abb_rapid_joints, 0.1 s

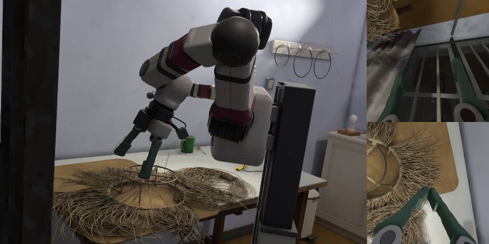R joints -2 87 73 -75 64 -46, 422 -519 997, 46 13 -88, 39 -92 7, 0. L joints 9 129 144 -83 58 107, 288 293 1075, 38 14 -92, -72 67 -19, 100. Torso joints 754. Camera 79 1144 1355, 11 -97 -19, -99 -13 11
T_ROB_R: MoveAbsJ [-2.1,87.3,73.1,-75.3,63.8,-45.9], vmax, fine, tool0;
T_ROB_R: g_MoveTo 0.0;
T_ROB_L: MoveAbsJ [8.6,128.9,143.8,-83.4,58.0,107.4], vmax, fine, tool0;
T_ROB_L: g_MoveTo 100.0;
Set_torso [753.7];

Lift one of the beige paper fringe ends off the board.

T_ROB_R: MoveAbsJ [0.2,88.8,73.3,-72.3,68.5,-53.6], vmax, fine, tool0;
T_ROB_R: g_MoveTo 0.3;
